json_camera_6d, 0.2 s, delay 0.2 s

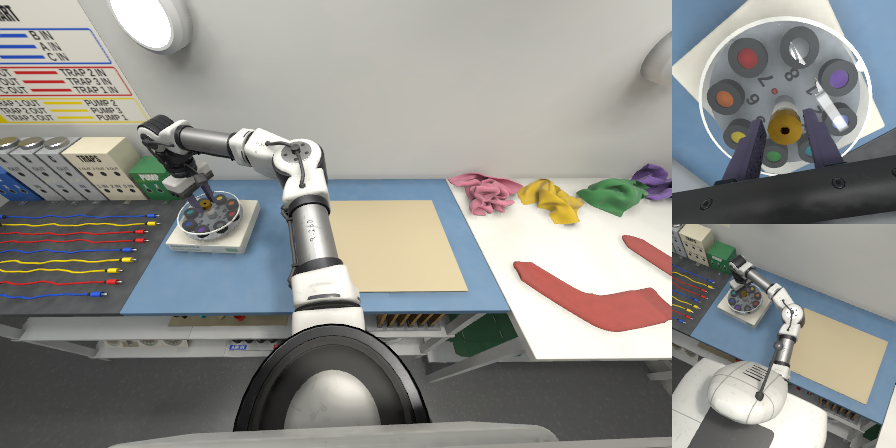R -396 -61 682, 1 64 76, -40 70 -59, 39. Base. Head -2 50. Camera 600, 0 -64 -76
{"arm": {"position": [-0.396, -0.061, 0.682], "rotation": [0.917, 0.301, -0.261, -0.398, 0.703, -0.589], "gripper": 0.039}, "base": [0.000, 0.000, 0.000], "head": [-0.033, 0.870]}

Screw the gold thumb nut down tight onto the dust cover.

{"arm": {"position": [-0.396, -0.061, 0.682], "rotation": [0.890, -0.352, 0.289, 0.455, 0.683, -0.572], "gripper": 0.039}, "base": [0.000, 0.000, 0.000], "head": [-0.032, 0.869]}
